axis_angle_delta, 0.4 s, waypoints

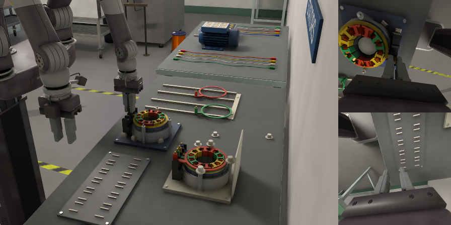R 397 -343 189, 0 0 -100, 100 0 0, 30. L 412 55 86, 0 -1 -100, -100 1 0, 11. Base. Camera 911 -1053 687, -26 85 -46, 96 29 -1

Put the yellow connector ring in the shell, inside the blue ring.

right position: 0.0 0.0 0.0; rotation: -0.98 0.19 0.00 0.1
left position: 0.0 0.0 -0.2; gripper: 2.8
base: 0.0 0.0 0.0
